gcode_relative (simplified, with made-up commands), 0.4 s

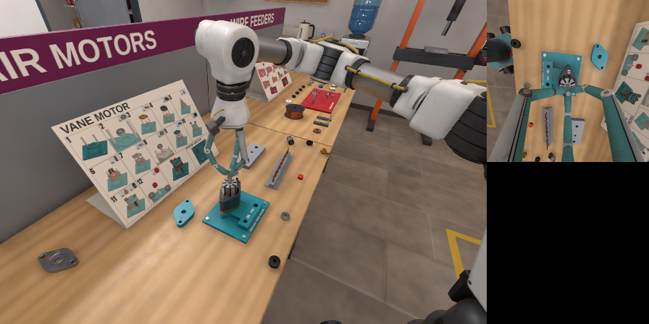R 513 -279 1002, 1 -2 -100, 67 -75 3, 6, tips 0 -9 198, 8 5 199, -8 5 199. Base. Camera 463 168 1377, 3 -79 -61, -100 -6 4

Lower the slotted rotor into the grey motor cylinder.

G91 G1 X0.0 Y0.2 Z-19.7 A0.0 B0.0 C0.0 S16.7
